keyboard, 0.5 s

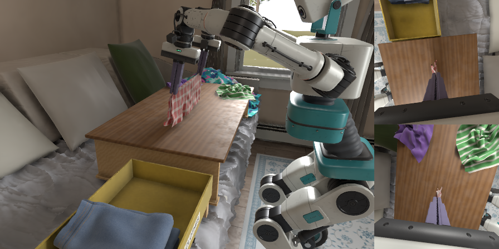R 68 263 1292, -17 98 5, 93 18 -31, 2. L -44 263 950, -17 98 5, -93 -18 31, 2. Base. Camera 1184, 1 39 92, 100 -2 0

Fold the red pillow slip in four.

R> d16 f31 s6 i1 j3 x2 L> d15 f32 s5 i1 j3 x2
